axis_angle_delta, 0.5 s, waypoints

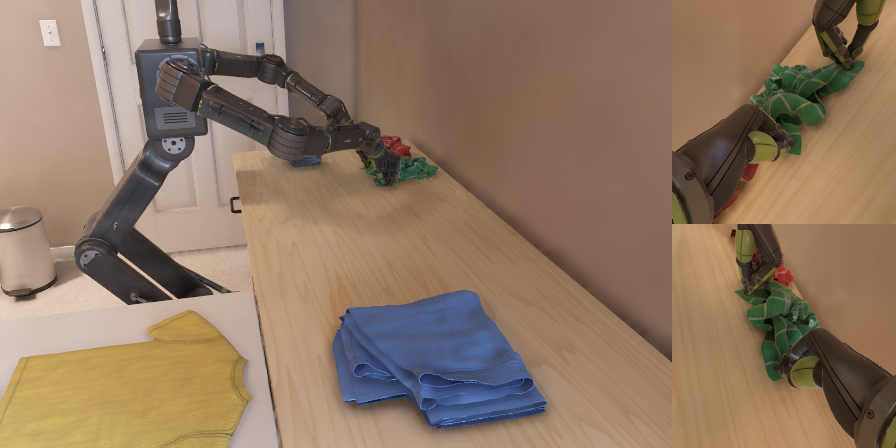R 619 -112 795, 9 8 -99, 71 70 12, 0, tips 13 49 122, 22 49 125, 4 48 126, -13 47 121, -27 49 110. L 613 70 796, 10 -3 -100, -92 38 -10, 0, tips 14 -48 124, 22 -49 125, 5 -49 126, -13 -47 122, -28 -49 109. Base. Camera 131 -1762 1423, 18 89 -41, 98 -21 -2

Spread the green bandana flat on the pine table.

right position: -2.2 -3.6 -0.6; rotation: 0.01 0.40 -0.91 1.3; thumb: 0.6 2.9 -1.7; index: -0.2 -2.0 -1.0; middle: 0.1 -1.2 -0.6; ring: 0.0 0.0 0.0; little: 0.0 0.0 0.0
left position: -2.1 0.7 -0.5; rotation: 0.00 0.18 -0.98 3.1; gripper: 0.0; thumb: 0.5 -3.3 -1.8; index: -0.4 2.2 -1.1; middle: 0.0 1.2 -0.7; ring: 0.0 0.0 0.0; little: 0.0 0.0 0.0
base: 0.0 0.0 0.0
